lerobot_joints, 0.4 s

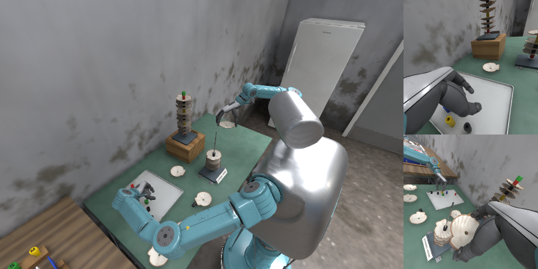R joints 115 57 -86 116 103 -62 29, 464 -137 333, -18 22 -96, 80 60 -1, 84, tips 15 -2 125, 24 99 125, 6 97 125. L joints 61 59 -56 66 118 -63 -31, 542 359 99, -24 -44 -86, -88 48 0, 15, tips 15 -26 124, 15 -69 126, 6 -44 74. Torso joints 249. Base. Camera 5 625 930, 51 -60 -61, -74 -67 4
{"right_j1.pos": 114.8, "right_j2.pos": 56.8, "right_j3.pos": -86.0, "right_j4.pos": 115.5, "right_j5.pos": 102.7, "right_j6.pos": -61.6, "right_j7.pos": 29.1, "right_grip.pos": 88, "right_thumb_x.pos": 15.2, "right_thumb_y.pos": -1.6, "right_thumb_z.pos": 124.7, "right_index_x.pos": 23.6, "right_index_y.pos": 98.7, "right_index_z.pos": 125.0, "right_middle_x.pos": 6.5, "right_middle_y.pos": 96.7, "right_middle_z.pos": 125.3, "left_j1.pos": 61.2, "left_j2.pos": 59.3, "left_j3.pos": -56.1, "left_j4.pos": 65.6, "left_j5.pos": 118.3, "left_j6.pos": -63.2, "left_j7.pos": -31.4, "left_grip.pos": 16, "left_thumb_x.pos": 15.1, "left_thumb_y.pos": -25.7, "left_thumb_z.pos": 124.4, "left_index_x.pos": 15.4, "left_index_y.pos": -68.5, "left_index_z.pos": 125.6, "left_middle_x.pos": 6.5, "left_middle_y.pos": -43.7, "left_middle_z.pos": 74.2, "t1.pos": 248.6, "forward.pos": 0.0, "left.pos": 0.0, "turn_left.pos": 0.0}

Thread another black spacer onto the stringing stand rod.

{"right_j1.pos": 116.9, "right_j2.pos": 42.8, "right_j3.pos": -84.5, "right_j4.pos": 108.5, "right_j5.pos": 104.9, "right_j6.pos": -61.5, "right_j7.pos": 30.9, "right_grip.pos": 72, "right_thumb_x.pos": 16.0, "right_thumb_y.pos": 12.4, "right_thumb_z.pos": 125.7, "right_index_x.pos": 22.8, "right_index_y.pos": 89.6, "right_index_z.pos": 126.4, "right_middle_x.pos": 6.5, "right_middle_y.pos": 91.6, "right_middle_z.pos": 125.4, "left_j1.pos": 60.7, "left_j2.pos": 58.2, "left_j3.pos": -53.1, "left_j4.pos": 51.0, "left_j5.pos": 120.5, "left_j6.pos": -69.6, "left_j7.pos": -41.7, "left_grip.pos": 16, "left_thumb_x.pos": 15.3, "left_thumb_y.pos": -26.1, "left_thumb_z.pos": 124.5, "left_index_x.pos": 15.3, "left_index_y.pos": -68.3, "left_index_z.pos": 125.6, "left_middle_x.pos": 6.4, "left_middle_y.pos": -43.7, "left_middle_z.pos": 74.4, "t1.pos": 248.1, "forward.pos": 0.0, "left.pos": 0.0, "turn_left.pos": 0.0}
